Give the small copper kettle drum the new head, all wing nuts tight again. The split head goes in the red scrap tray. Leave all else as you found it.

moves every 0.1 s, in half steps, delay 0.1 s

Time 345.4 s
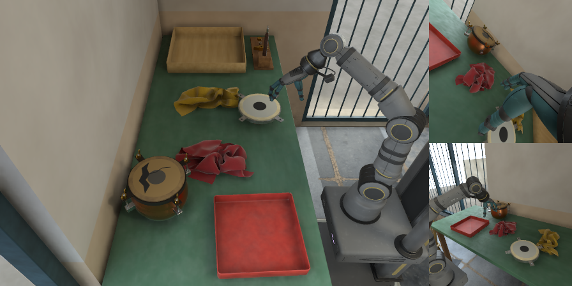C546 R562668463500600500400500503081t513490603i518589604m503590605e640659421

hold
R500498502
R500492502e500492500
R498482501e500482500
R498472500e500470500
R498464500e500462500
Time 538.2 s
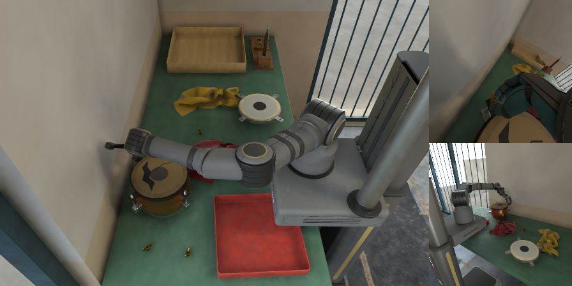C546 R438696427470595502506500600016t513525604i518554605m503553605e525640371

R499498506503424486500
R495498505506404483500
R494500507509380480500t500507499i499495499m500498500
R495502505516364477500t501517495i499489497m500494498
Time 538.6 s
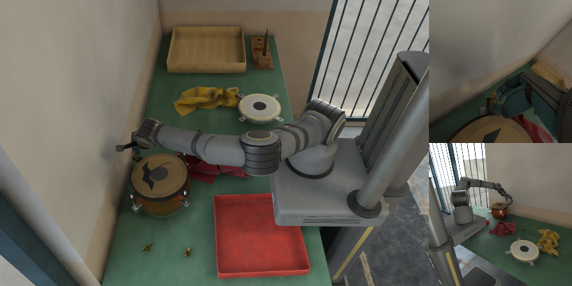C546 R437696428482598491457500590016t513525604i518554605m503553605e526624377

R493500503521358480500t502526489i499483493m500491496e493374667
R494496499526356488500t501521491i500486494m500493497
R492492498526354494500t500513495i500489496m500497499
R493490496527354500500t501507498i500492498m500502502e503478659
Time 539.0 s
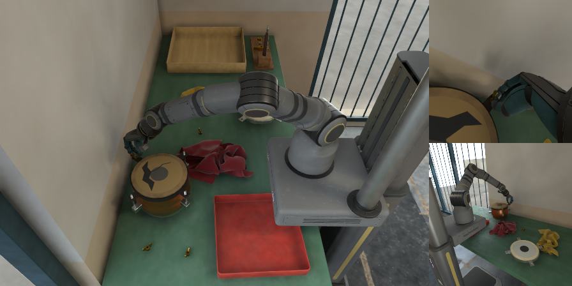C546 R437696428500600497403501526004t512532602i518552604m503545602e525606407

R495490497525354506500t502503500i499494499m500503502e499506627
R497492495524354512500t502501500i499496499m500504502
R501496496521354517500t501500500i499498500
R504500499517354523500t499502500i500498500m500501501
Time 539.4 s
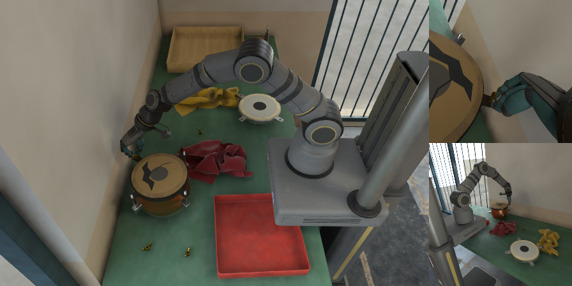C546 R436695427492599512419501442006t514530604i518549604m503548604e524608426

R506502501511356525500t498501500i500499500
R507502506506356526500t498501500
R506502508502364525500
R504494507500404518500t497501500
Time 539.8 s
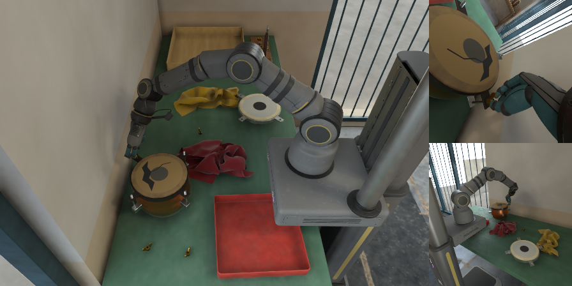C546 R436694427471595505482500402007t516529604i518549605m503549605e521617434

R503484505499458506500t497500500
R500476500498534491500i500499500e513460487
R501478496499592479500t497498500i500502500m500502500
R509486496496630472500t499496500i500504500m500504500
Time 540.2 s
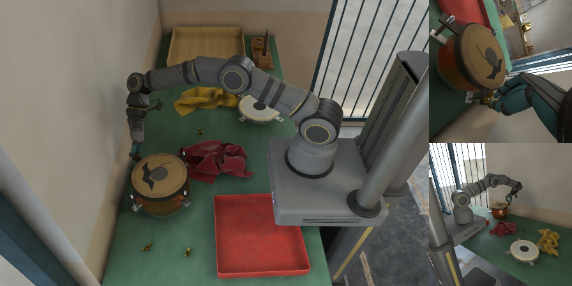C546 R436691427465594496510499400007t514530604i517549605m503549605e519619435

R519492498492642471500m500504500
R524496502486644474500
R524498502481644477500
R522500503477644484500
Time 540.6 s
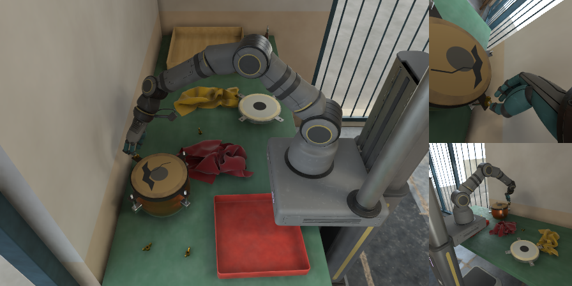C546 R440690427487598512431500428014t513526604i517553605m503553605e528603426

R516502504474642488500
R511504505472642496500
R505504505473642500500
R499502504474644506500
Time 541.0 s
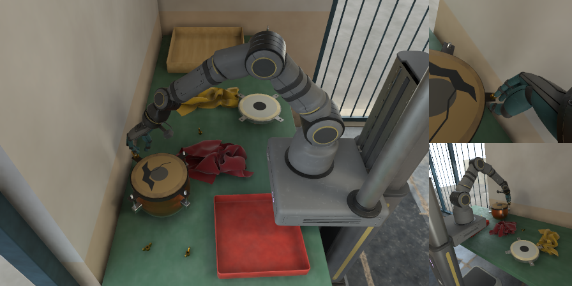C546 R443691427500600499400501507015t513526604i517553605m503553605e531600408

R493498504478644513500e491600294
R485492501483644519500
R478490497488644524500
R475492492494642527500
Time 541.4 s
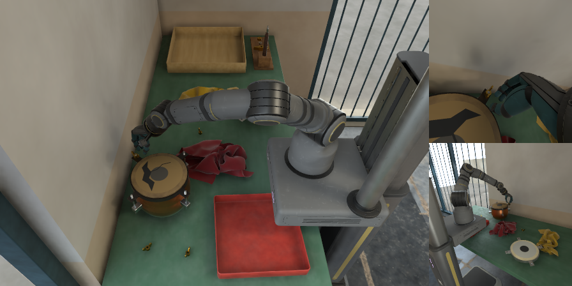C546 R442691428487598488442502582015t513526604i517553605m503553605e529620376

R478504491498636526500
R487522493502594517500
R494538499503542507500
R497532505502464492500
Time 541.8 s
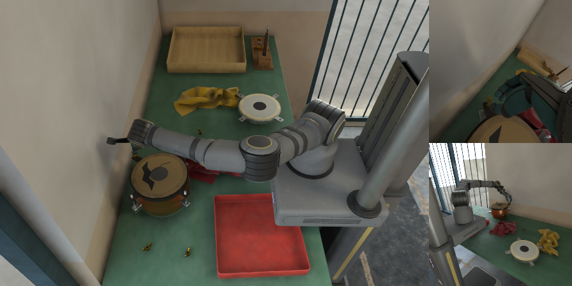C546 R438691427470595502507501600015t513526604i517553605m503553605e525638371

R496516509502406482500e513434505
R496502509506370475500
R498500508512358474500
R497500505516356477500
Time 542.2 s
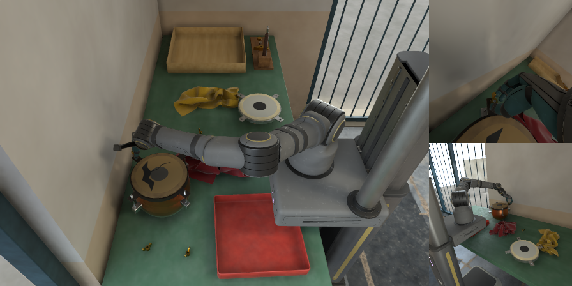C546 R437695428482598491459500591016t514525604i517553605m503553605e526625377

R496500501521354482500t498500500i500500501
R492494498524354487500
R491488496528354494500t497500500
R491486494528354503500i501499500e505476660
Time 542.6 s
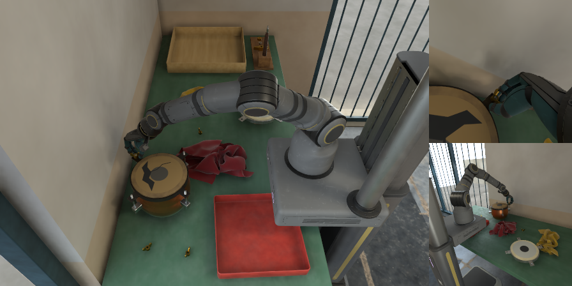C546 R438697428500600495407502537017t514525604i517555606m503553605e525608399

R495486495527354508500t498501500e502502632
R497490493523352514500i501498499e495522608
R501494496521352517500
R503496497515354522500
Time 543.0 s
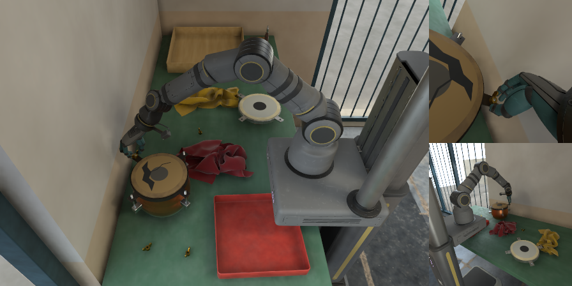C546 R436695428495599511413501451017t512524605i518555606m503553605e525606423

R504496501512356526500t500502500
R505498503506356528500
R505500505502364527500
R505502505498404518500t499503499
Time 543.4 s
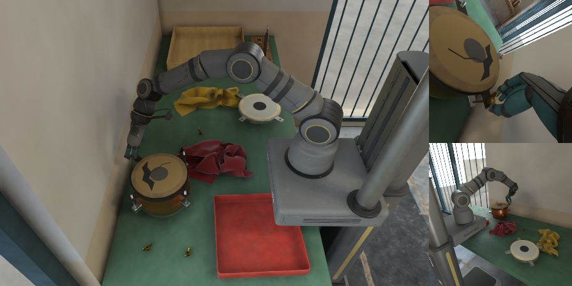C546 R436695427469595502494500400017t513524605i518554605m503553605e519622437

Ri499499500
R504500501500486502500t499503499
Rt499502499
hold
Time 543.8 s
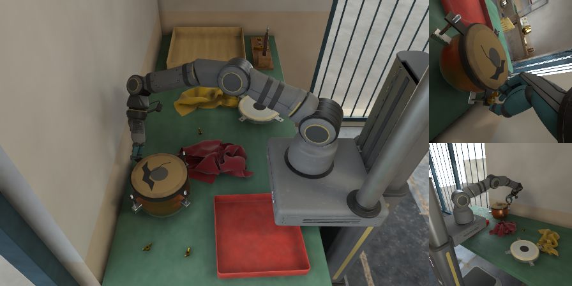C546 R437695427464593490525500403016t513525605i517554605m503553605e517628438

hold
R500490500
R500480500500508498500
R497472497500550490500t499501500
R497474495500596482500i501498499e539400474
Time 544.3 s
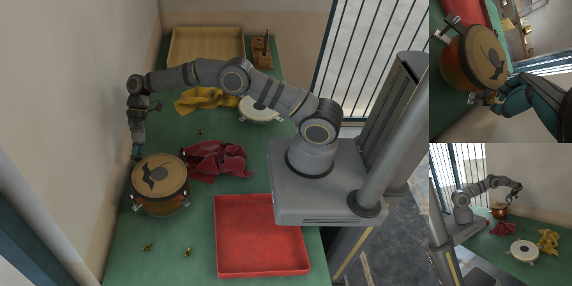C546 R437693427465593492522500402015t513526604i517553606m503553605e518625437

R507482496498630475500t500499500i501500499
R517490496492642473500i500501500
R525496500486644474500
R524498502480644479500
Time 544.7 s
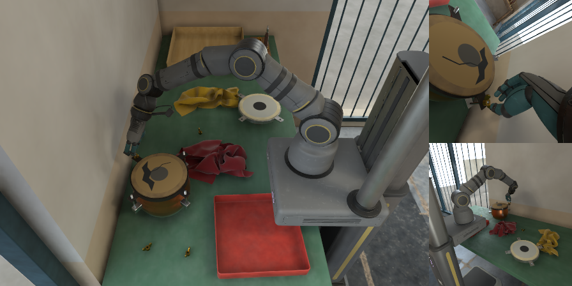C546 R438690427481598511448500415015t512526604i518553605m503553605e527606429

R519500505477642484500
R516500504476642488500
R509502504473640494500
R505502503473638500500
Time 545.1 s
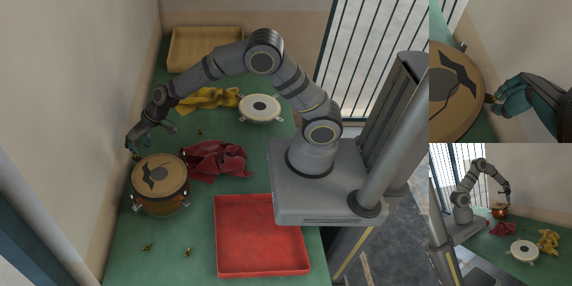C546 R443691427500600504401501485016t512525604i517554605m503553605e531599414

R501502504476640507500
R495498503478642513500e491594296
R485492501483642519500
R478490497488642524500
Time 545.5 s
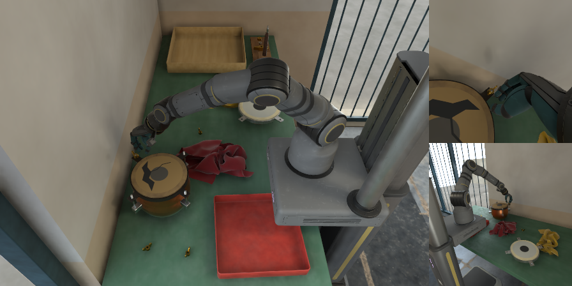C546 R443692428493599489425502566016t512525604i517554605m503553605e530612383

R475494492494642527500
R478502491498638526500
R485520492502600519500
R494536499502548509500
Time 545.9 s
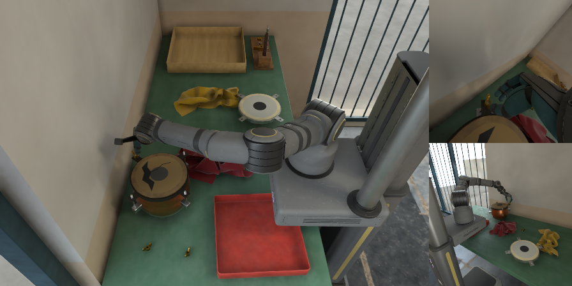C546 R438690427471596499500501600016t512525604i517554605m503553605e525638371

R497534503501472494500
R496518507500410482500e511440505
R496504509506372475500e511386531
R496500509510358474500e502358579
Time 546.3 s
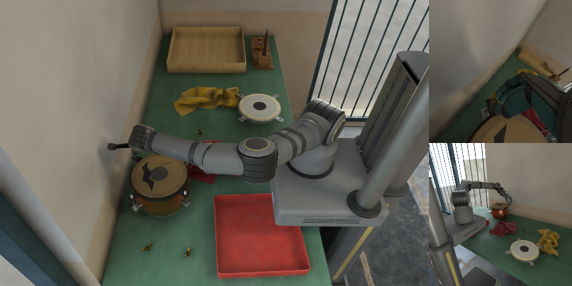C546 R437695427476597495481501598016t512525604i517554605m503553605e526631373

R495500505516356477500
R493500503519356480500t499500500
R492494498524356487500
R493490496526354494500i501499500
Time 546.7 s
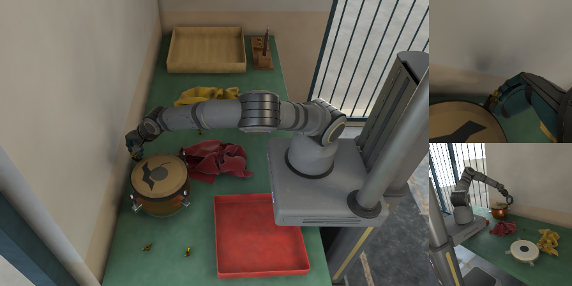C546 R437697428498600493413502549017t514524604i517554605m503553605e525609398

R493486494526354502500t499501500
R495488495525354508500
R497490493523354514500i500498500e498522615
R501494494521354517500
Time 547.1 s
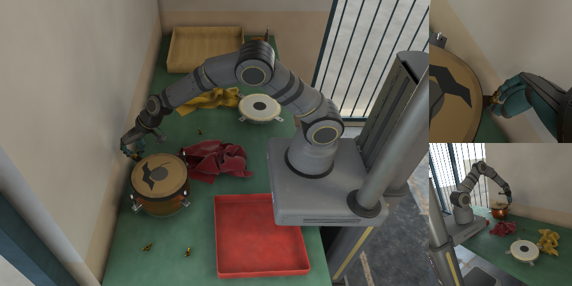C546 R436695428497599510407501463017t513525604i518555606m503553605e525606424

R503496497518354521500i500497499
R504498501513356524500
R505500503508356529500
R507498506502362527500t499502500
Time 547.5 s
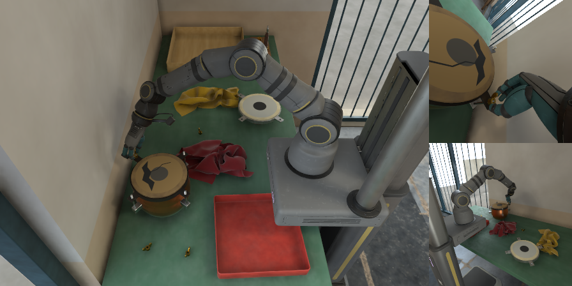C546 R436695427475596508470500405017t514524605i518553605m503553605e521617436

R505490505499400520500
R503482505500454508500
R500476500499528494500t498502500
R499474496500588482500
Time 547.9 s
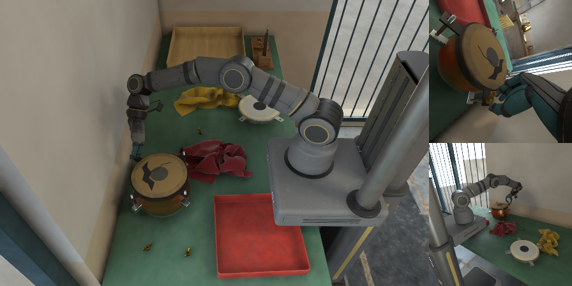C546 R436693427464593492523500403016t514525605i518553605m503553605e517627438

R505480495496628474500i499500500e551386465
R515490495492642471500t500499500
R523496499488644474500i500501501
R524498502483644477500
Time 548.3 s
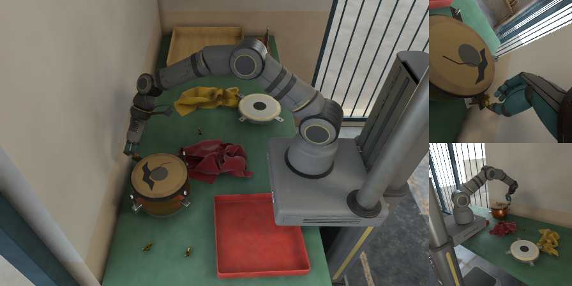C546 R437690427478597509460499408014t512526605i517552605m503553605e525611433

R521500505477644484500
R516500504474642488500
R511502505473640494500
R505502503473638500500
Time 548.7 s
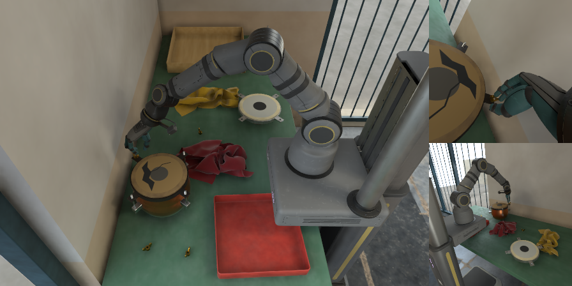C546 R443691427500600504401501483016t512525605i518553606m503553605e531599416

R501502504476640507500
R495500503479642511500e491588296
R485494501483642519500
R478490497488642524500
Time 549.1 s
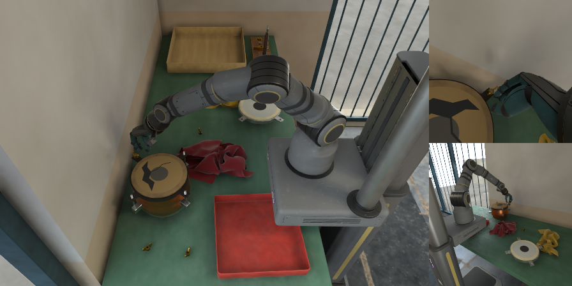C546 R443692428496599490417502555016t512525605i518553606m503553605e530605393

R475490492494642527500
R478498491498640526500
R483518492502604519500
R492538498502558511500
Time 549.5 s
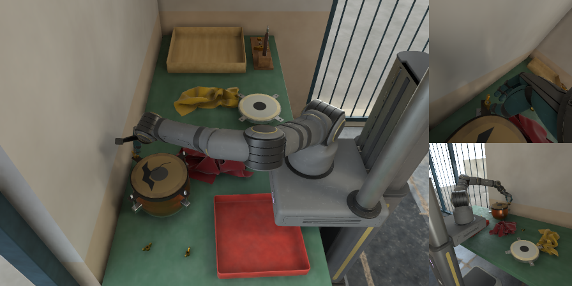C546 R438690427472596499498501600016t512525605i518553606m503553605e525637371

R498536500
R502520500
hold
hold
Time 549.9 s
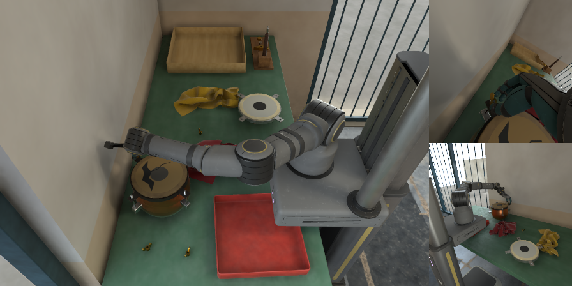C546 R437695427469595504514500599016t512525605i518553606m503553605e524641372

hold
R497500505500456490500
R494500507502412482500e514436501
R496498509506378477500
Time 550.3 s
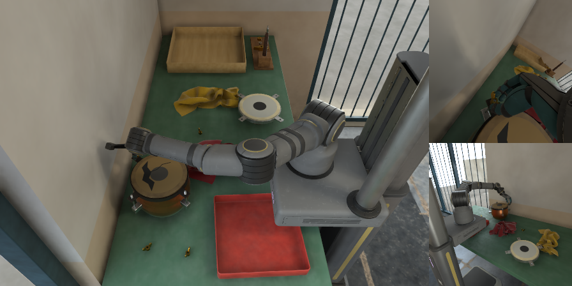C546 R437695427474596498492500600016t512525605i518553606m503553605e525636372

R496498507507372477500
R495500505513372478500i500500499
R493500503517372481500
R494498501520370484500
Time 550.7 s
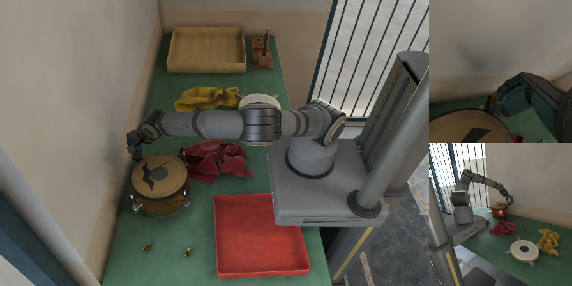C546 R437696428491599490431501572017t513525605i518554606m503553605e526620381

R494494499523368489500
R495492497524368495500t499501499
R495492495524368502500i500498499
R497494495523370506500i500498499e502508624
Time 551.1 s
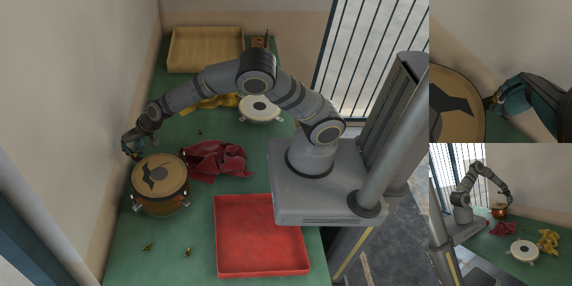C546 R437695427500600505400501491016t513525604i518555605m503553605e526605416

R499496498520376509500i500497500
R500498500513414507500
R501500502503464503500
R502504500491536496500t499502500
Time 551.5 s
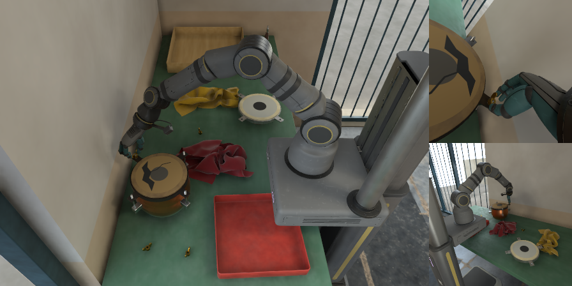C546 R436695427491599512420500440017t514524604i518553605m503553605e525607427

R502508500481592492500
R502510499475624492500
R500510498477626494500i500501500
R500506500482600500500t500499500
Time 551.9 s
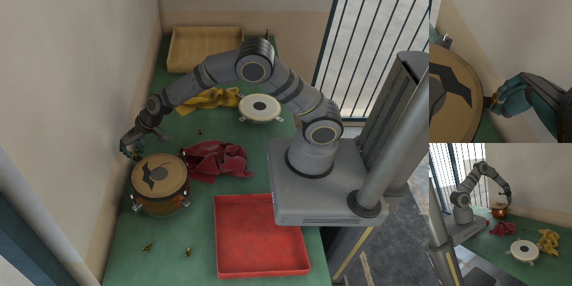C546 R437696427500600502400500497014t513526604i518552605m503553605e525605415

R498504501489566502500t500499500
R499500504495534503500
hold
hold
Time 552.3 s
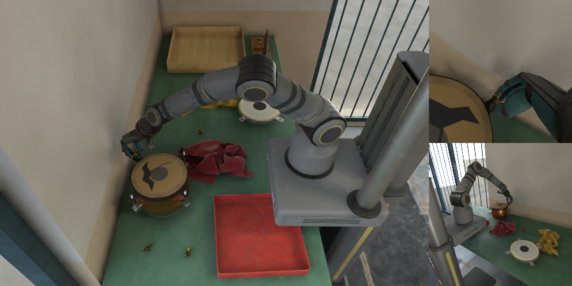C546 R436697427499600497404500527016t512525604i518553605m503553605e525607404

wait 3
R500500500t500502500i500498500m500498500
Rt500504500i500495500m500496500
Rt500504500
Rt500504500i500495500m500496500
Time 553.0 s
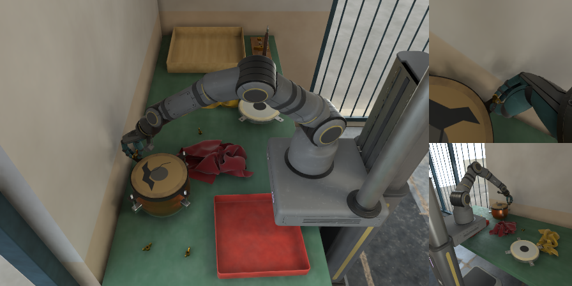C546 R436697426499600497404500527011t513527604i518550605m503551605e525607404

Rt500499500i500495500m500496500
Ri500495500m501500500
Rt500504499i500498499m500500499
Rt501510498i500497498m500499499
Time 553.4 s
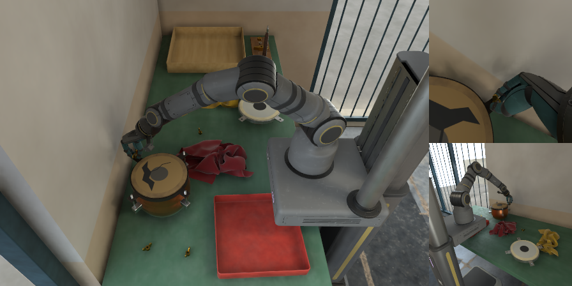C546 R436697426499600497404500527009t513526605i518547606m504549605e525607404

R502500500500494500500t501511497i500495497m500497499
R500500500505468497500t500507498i500496498
R499502498511438496500i499495498m500496499
R499500498516416500500e501494593
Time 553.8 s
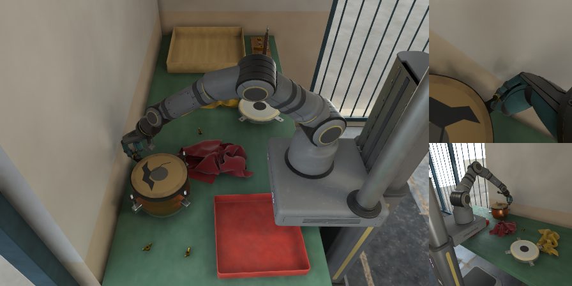C546 R436697426500600499402500517006t513530604i518547605m503549605e525606410

R501500496518408502500t500507498
R503500497517406506500t499509498
R504500499515408506500t499510497i500494498
R504498499513418507500
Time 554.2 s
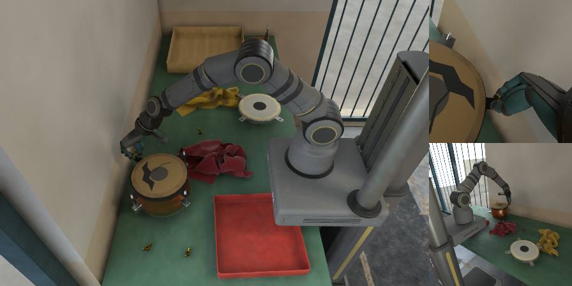C546 R437697426497599509407500463005t513529605i517545604m503548605e525606425

R504496501510430509500t500511496m501497498
R502494500506444508500i500496499m501496498
R502492500505456505500
R500486500503472503500
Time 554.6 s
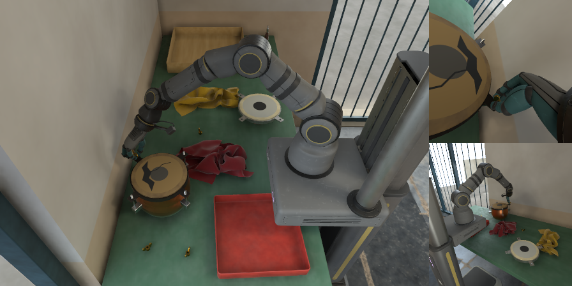C546 R437696426487598513430500428005t513529604i518545605m504549605e525609432

R500480500501486502500
R500470500
R500464500
R500472500
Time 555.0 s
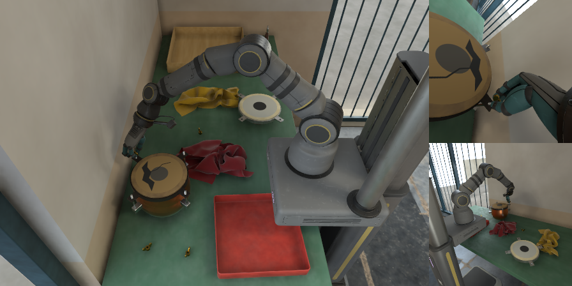C546 R437692426485598512437500422005t513530604i518545605m504549605e526608432

hold
hold
R500498502
hold
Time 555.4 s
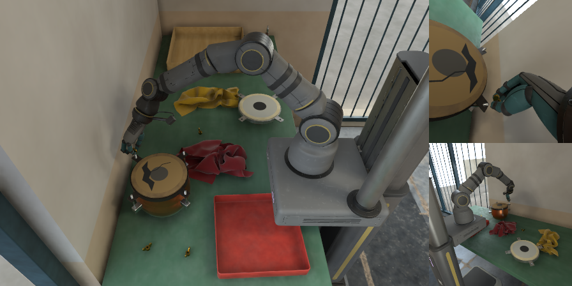C546 R437690426485598512437500422005t513530604i518545605m504549605e527607431

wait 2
R506490520499500498500
R512480544497502497500
R518472582495506495500
R519476609494508492500
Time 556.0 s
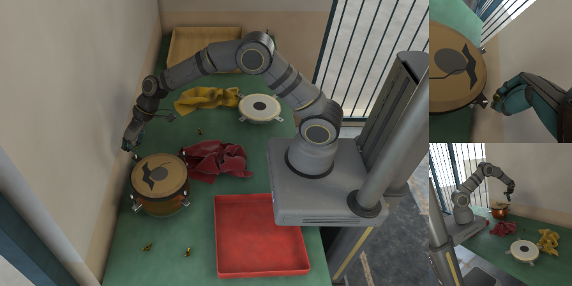C546 R438688430486598511436500423005t513530604i518545605m504549605e528606434

R511504620492510490500
R502540612490510489500
R502586577490510489500
R511620542492510490500
